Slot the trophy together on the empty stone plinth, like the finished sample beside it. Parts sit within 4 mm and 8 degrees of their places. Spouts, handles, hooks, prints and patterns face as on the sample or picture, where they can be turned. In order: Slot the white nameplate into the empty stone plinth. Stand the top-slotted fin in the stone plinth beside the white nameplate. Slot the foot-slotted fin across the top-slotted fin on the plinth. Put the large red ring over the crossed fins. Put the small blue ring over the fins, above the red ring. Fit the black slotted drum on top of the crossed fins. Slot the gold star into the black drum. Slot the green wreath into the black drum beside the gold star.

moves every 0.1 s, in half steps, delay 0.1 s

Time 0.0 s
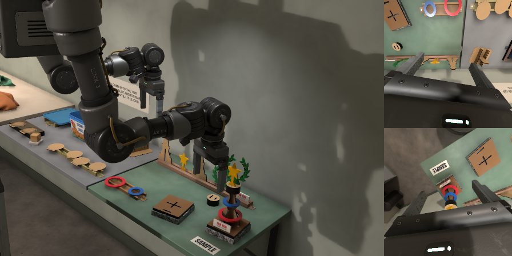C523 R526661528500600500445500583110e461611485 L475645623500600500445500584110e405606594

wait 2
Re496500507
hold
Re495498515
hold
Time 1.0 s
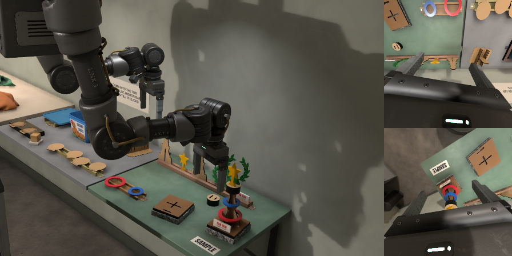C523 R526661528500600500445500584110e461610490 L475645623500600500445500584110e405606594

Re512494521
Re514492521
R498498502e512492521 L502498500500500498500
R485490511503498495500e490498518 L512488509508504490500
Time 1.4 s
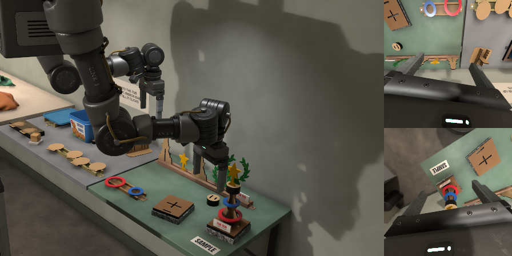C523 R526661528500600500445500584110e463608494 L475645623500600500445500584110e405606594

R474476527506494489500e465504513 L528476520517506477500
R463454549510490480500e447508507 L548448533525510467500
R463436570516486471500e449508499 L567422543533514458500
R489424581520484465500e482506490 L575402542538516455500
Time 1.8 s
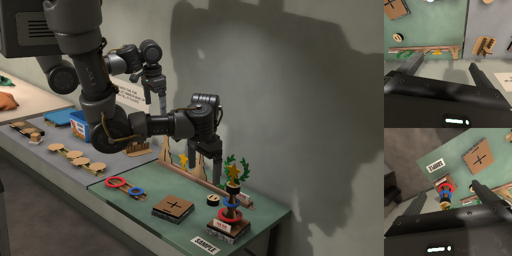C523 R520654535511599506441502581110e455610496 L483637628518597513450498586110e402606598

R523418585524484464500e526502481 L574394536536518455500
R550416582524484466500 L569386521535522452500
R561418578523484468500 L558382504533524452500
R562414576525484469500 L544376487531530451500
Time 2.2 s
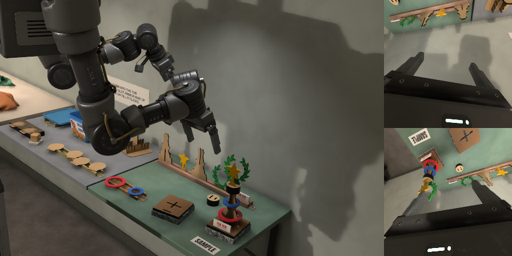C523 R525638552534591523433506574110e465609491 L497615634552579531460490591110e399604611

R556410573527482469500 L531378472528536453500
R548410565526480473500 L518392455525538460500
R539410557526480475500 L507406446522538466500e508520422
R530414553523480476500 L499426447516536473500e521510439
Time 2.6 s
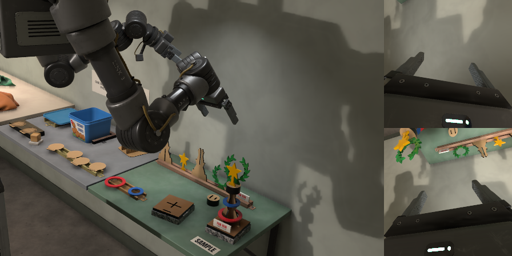C523 R536619567547577543426509566110e488601481 L503590627581553527480482596110e397607604

R523420548521480478500 L492446449512534480500e523496487
R519422547521480480500 L490460453509532488500e519488528
R510412551523474478500 L486468452508536491500e504476578
R499394555526468475500 L479474444507544495500e487460628
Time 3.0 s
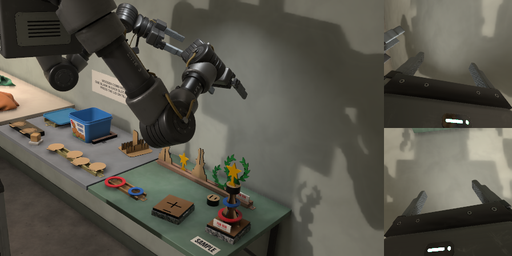C523 R541602577551561561418512557110e499594476 L501579616592539510501474597110e400605608

R485390554526462475500e544466493 L473488445505548505500e478440655
R471394551522458474500e548458494 L468504457503548515500e479420655
R456406546517454477500 L460520475498548528500e481396657
R445424537512454482500 L451534498494544540500e483378650
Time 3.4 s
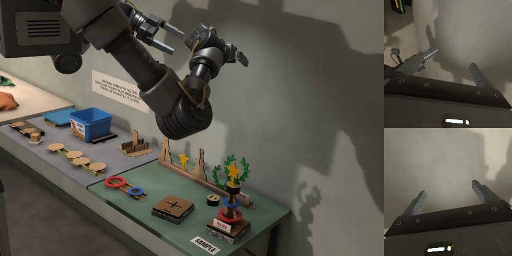C523 R537580588540541582408520535110e508586475 L495577605588543481533471590110e397590639

R436442531505452487500 L435540525491536553500e483362637
R429460526496452489500 L416542548486524567500e481354619
R427476515485454493500 L404532559483512570500e474362595
R427494505474456497500 L397524562482502566500e466376573
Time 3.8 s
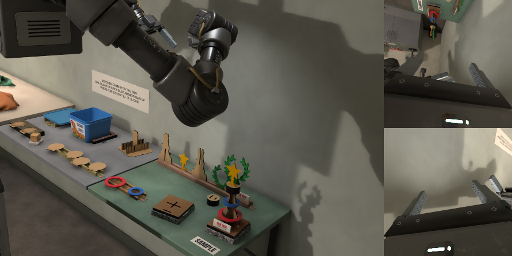C523 R523569595514537592404529503110e517577480 L481585611559570460559497581110e393562663

R441510488459462500500 L410514550487498552500e467404550
R460520467444470504500e569368541 L438508534490498537500e477432532
R490520439435486509500e573338524 L468504518496498520500e488462516
R521516412432504510500e560332507 L490500508498498508500
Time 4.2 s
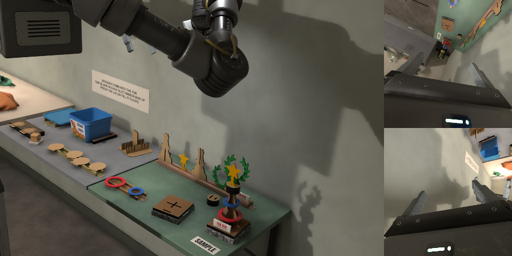C523 R512571591492563577407523471110e530552487 L465588620534582453555523580110e387547670

R533508411443512508500e539360498
R529502432460510504500e522402494 L500500498
R516500463477506501500e510442500
R505500485
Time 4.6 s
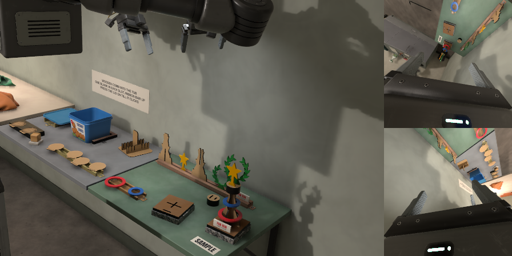C523 R517573576492585551405508471110e535531485 L464588620532582453555524580110e387547671

hold
hold
hold
hold
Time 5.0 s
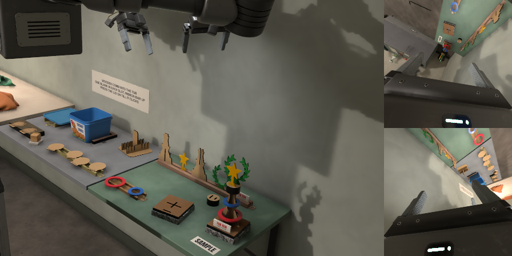C523 R517573575492587549404507472110e535530486 L464588620532582453555524580110e387547671

hold
hold
hold
R500502500 L500502500
R500508500 L500506500
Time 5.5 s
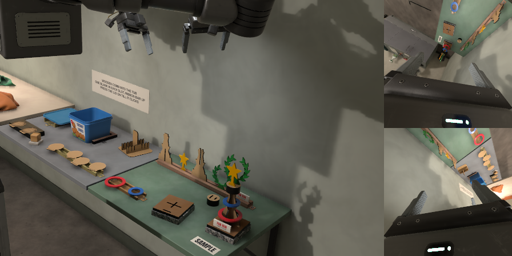C523 R517573575492587549404507472110e535530486 L464588620533582453555524580110e387547671

R500516500e500516500 L500516498e500514500
R500524500e500526500 L500524498e502524500
R500532500e500534500 L500532500e502534500
R500538500e500538500 L500538502e500540500
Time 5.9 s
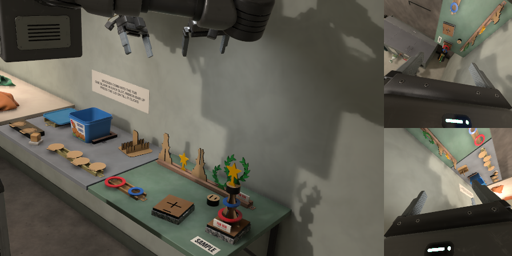C523 R517576575492587549404507472110e535533486 L464591620532582453555524580110e387550671

R500546500e500546500 L500548500e500546500
R500554500e500552500 L500554500e500550500
R500556500e498554500 L500556500e498550498
R500548498e500546498 L500546500e500544498
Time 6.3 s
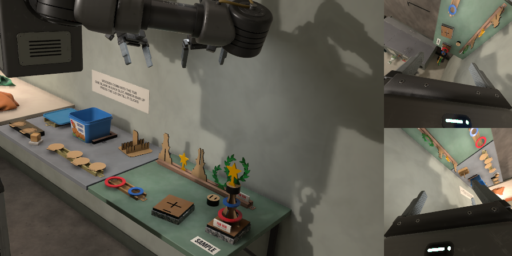C523 R517587575492587549404507472110e535546485 L464603620532582453555524580110e387562670

R500538500e500538500 L500538500e500538500
R500536500e500536500 L500536500e502538500
R500540500e500540500 L498540500e500540500
R500538500e500540500 L500538500e502540500
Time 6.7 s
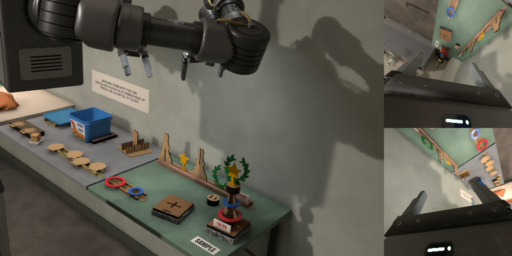C523 R517596575492587549404507472110e535554485 L464611620532582453555524580110e387570670

R500544498e500544500 L500542500e502542500
R500544500e500544500 L500544500e502544500
R500546500e500546500 L500546500e500546500
R498542500e500544500 L500544500e502544500
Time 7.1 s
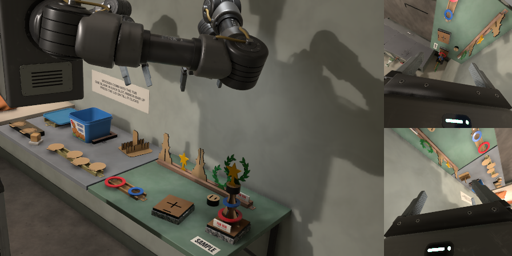C523 R517605575492587549404507472110e535563485 L464621620532582453555524580110e387580670

R498544500e500546500 L500544500e502546500
R500546500e500546500 L500544500e500546500
R500548498e500548500 L500548498e500546500
R500548498e500548500 L500548500e500546500
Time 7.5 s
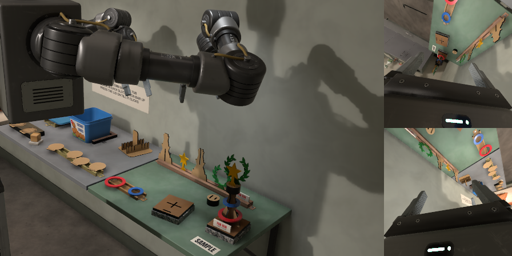C523 R517615575492587549404507472110e535573485 L464630620533582453555524580110e387589670

R500546500e500546500 L500546500e500546500
R500542500e500542500 L498542500e500544500
R500542500e500542500 L498544500e502544500
R500542500e500544500 L500542500e502544500
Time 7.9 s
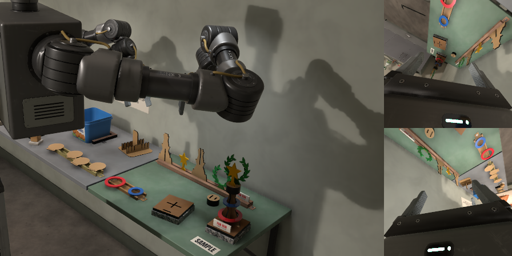C523 R517625575492587549404507472110e535582485 L464640620532582453555524580110e387599670

R500548500e500548500 L500546500e502548500
R500546500e500546500 L500546500e502546500
R500546500e500546500 L500548500e500546500
R498546500e500548500 L500548500e500546500
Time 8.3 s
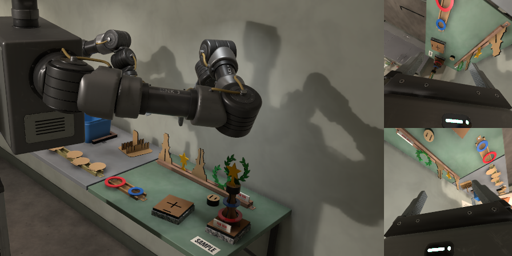C523 R517634575492587549404507472110e535592485 L464650620532582453555524580110e387609670

R500546500e500548500 L500546500e502546500
R500546500e500546500 L500546500e502546500
R500546500e500546500 L500546500e502548500
R500540500e500542500 L500540500e502544500
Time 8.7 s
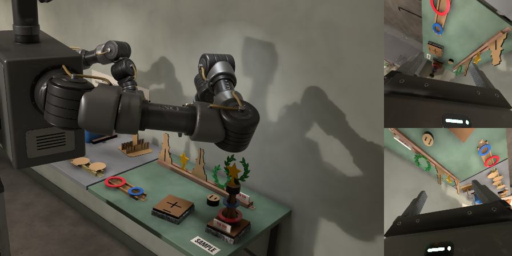C523 R517644575492587549404507472110e535602485 L464660620532582453555524580110e387619670

R500532500e500536502 L500532498e504538501
R498524500e500528502 L498524498e502528500
R500516500e500518500 L498516500e502518500
R500508500
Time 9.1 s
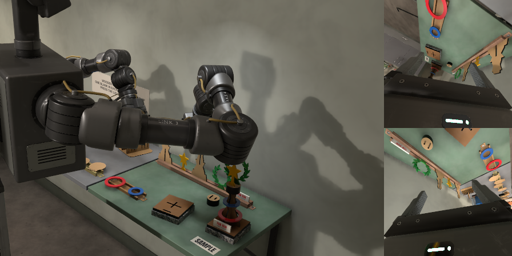C523 R517650575492587549404507472110e535608486 L464666620533582453554524580110e387625671

hold
hold
hold
hold
B507500504
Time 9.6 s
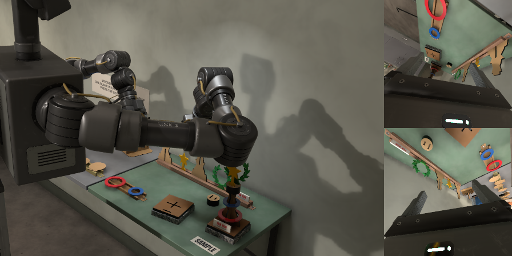C523 R517651575492587549404507472110e535608486 L464666620533582453555524580110e387625671

B521500510
B534501517
R507508506 L507508506 B538501519
B530500514
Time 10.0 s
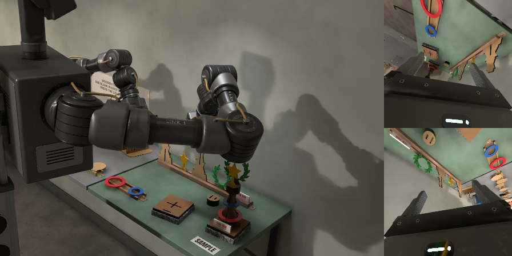C523 R523651585490586549405507468110e546608499 L468666628534582455551524582110e390625677

B515500505
hold
hold
hold
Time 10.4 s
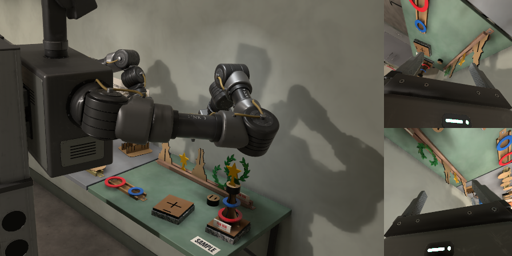C523 R527651590489587549406507467110e550608502 L472666633535582455550524583110e392625679

hold
hold
hold
hold
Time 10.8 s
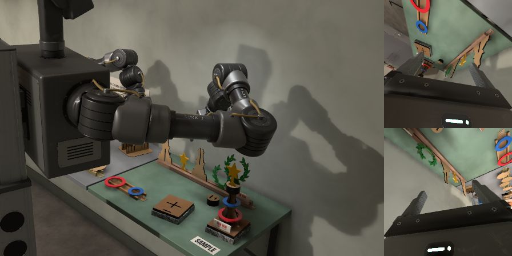C523 R527652591489587549406507467110e550608502 L472667633535582455550524583110e392625679

hold
hold
hold
R513516497496494499460e502496492
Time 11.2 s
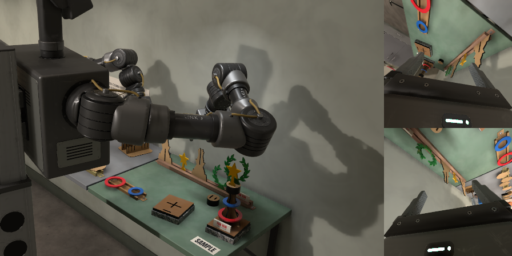C523 R527651590489587549406507467110e550608502 L472666633535582455550524583110e392625679

R526534491495488497460e504484491
R548558488491482496460e506478483
R562574487487476495460e504470493
R571584484487472495460e501474504
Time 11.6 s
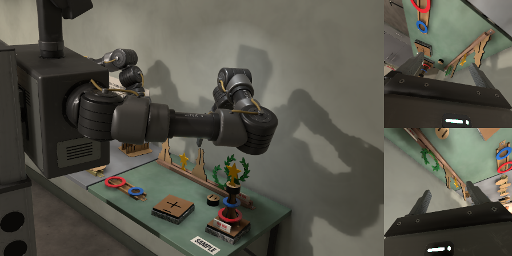C523 R532658589487589544409507459078e550606500 L471666633535582455550524583110e392625679

R573588483487472493464e499488522
R574588481487472495500
R574588481487470495500
R569584484488472498500
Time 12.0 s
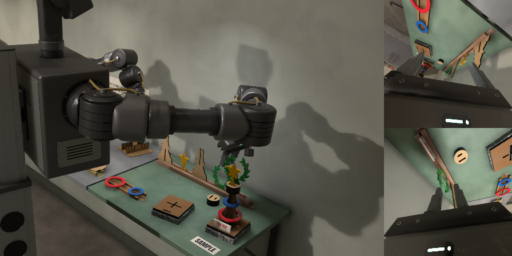C523 R549678585481593530421504439028e549604506 L471666633535582455550524583110e392625679

R562582487488474498500
R541564490492482498500
R519546496496490499500
R507528497
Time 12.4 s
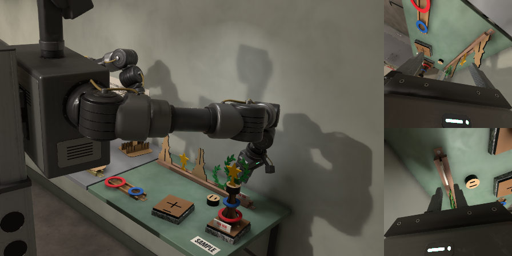C523 R560693582478595521432500427028e545608518 L472666633535582455550524583110e392625679

R502516498
hold
hold
hold
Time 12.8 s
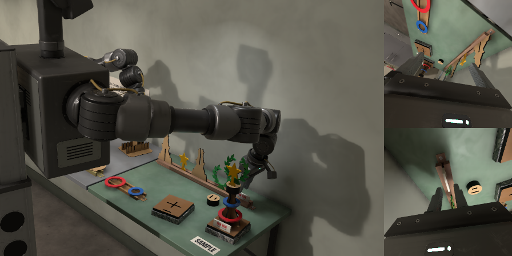C523 R561696582478595520433500426028e545610519 L472666633535582455550524583110e392625679

hold
R500500500
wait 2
R500514502 L520498492502502498460e520492500
R502526502 L546498485505504497460e545480499
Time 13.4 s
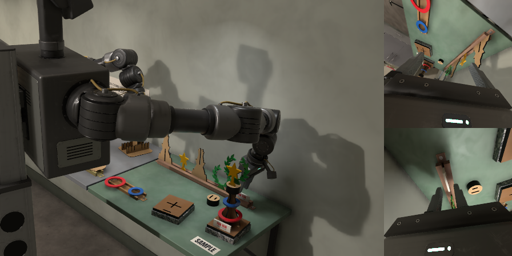C523 R561697582478595520432500426028e544610519 L473666632535582455551523583110e393625679

R502534502 L577498475508508493460e572466497
R502530500 L598500470510510492460e588454492
R498522500 L608500464512512492460e604446483
R500510500500500500472 L612498462514512491460e606460471
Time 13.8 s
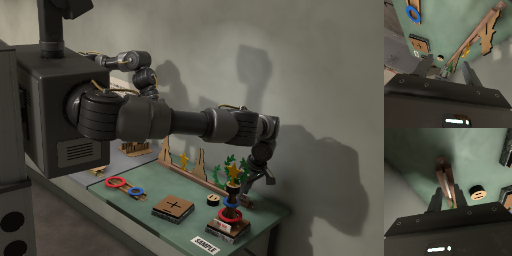C523 R561703582478595520432500426028e543614521 L491666626536583458557516580056e411616677

R500504500 L614498463514510491473
L612498464512510490500
L609498466512510490500
L601502466512510492500
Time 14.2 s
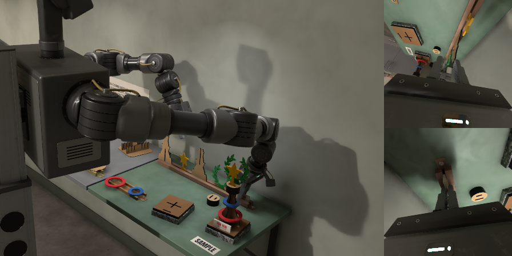C523 R561704582478595520432500426003e543614521 L514666618538585463565505576029e432612667

L575512475509508494500
R500498500 L544522485
R500494500 L517522495
R500488502 L504514499500500498500
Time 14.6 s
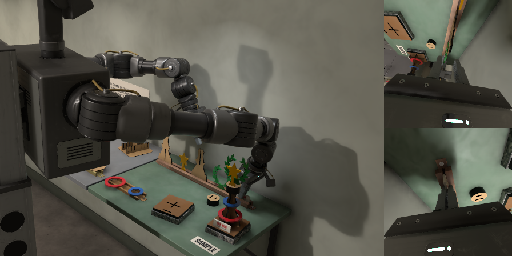C523 R561704582478595520432500426003e543614521 L525669614539585465567500574029e441611660

R500478500 L500506500
R500464500
R500434500
R492408500
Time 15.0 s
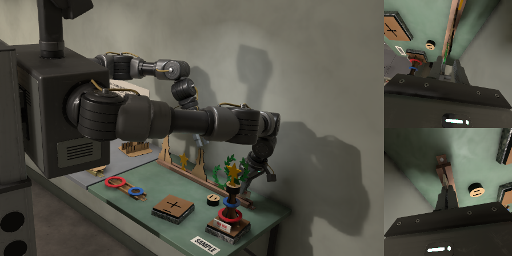C523 R561696582478595520432500426003e545609519 L526671614539585465568499574029e442613660

R461410500500498498500
R424430500502494498500e520464453
R398448501505492497500e518472455
R383454502507490497500e512472464
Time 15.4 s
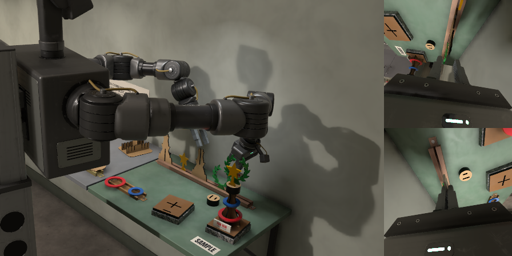C523 R548680583480596521435503424003e549601510 L526671614539585465568499574029e441613660

R375458502507490497500e507480479
R375460500504490499500e502484498
R373466492504488499500
R378476478505488497500
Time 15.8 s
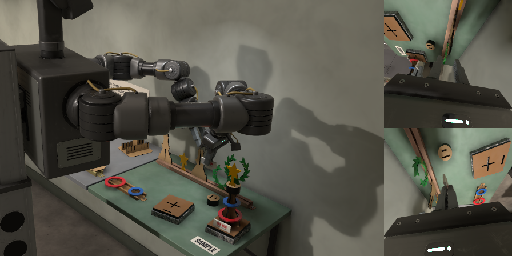C523 R522671583481595524441508420003e549597508 L526671615539585465567499574029e442613660

R385500455507488497500
R398524433507488497500
R422550416504490499500
R444568406502492498500
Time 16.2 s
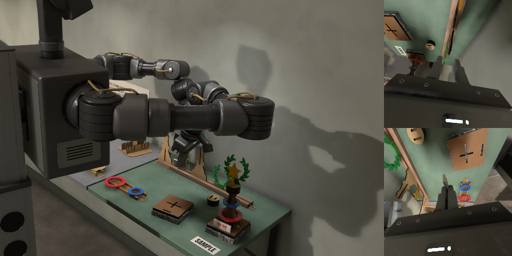C523 R501675571482595527447514416003e550603504 L526670614539585465568499574029e442613660

R463578404502494498500e505560438
R476576409502494498500
R485570434502496498500
R492558461
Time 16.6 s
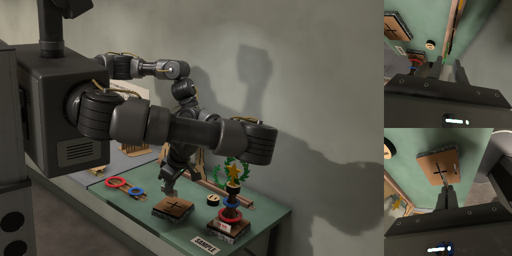C523 R495691553482594528451516414003e550616491 L526671614539585465568499574029e442613660

R497538483 L500500502
R499520496
R500508502500498500500
hold
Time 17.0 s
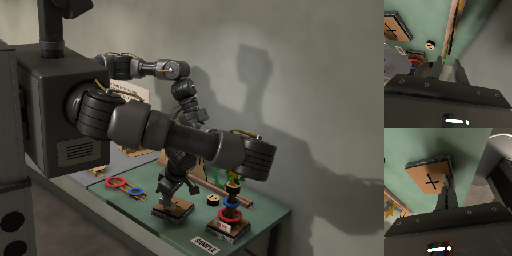C523 R495696551482594528451516414003e549621488 L526671615539585465567499574029e441613660

R500500500
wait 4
R500502500
R500506500
R500508500
